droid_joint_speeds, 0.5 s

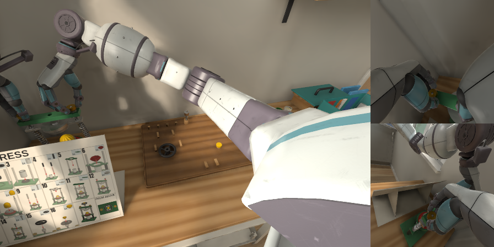R joints 95 39 -49 80 98 -90 -51, 799 -198 296, 0 1 -100, 5 100 1, 24, tips 21 36 153, 34 80 155, 9 81 155. L joints 96 9 -54 79 29 -97 54, 887 -73 297, 0 0 -100, -99 -11 0, 26, tips 21 -33 154, 34 -78 155, 9 -81 154. Torso joints 454. Base. Head -52 42. Camera 182 -67 639, 46 -59 -66, -79 -62 0

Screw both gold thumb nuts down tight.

[-0.05, 0.12, -0.01, 0.25, -0.23, 0.26, 0.60, 0.96, 0.003, 0.032, -0.010, -0.002, -0.021, -0.006, -0.002, -0.019, -0.006, -0.02, 0.10, 0.03, 0.04, 0.28, 0.28, -0.50, 0.83, 0.000, -0.005, -0.002, 0.001, 0.006, -0.001, 0.000, 0.004, -0.002, 0.000, 0.000, 0.000, 0.000, 0.00, 0.00]
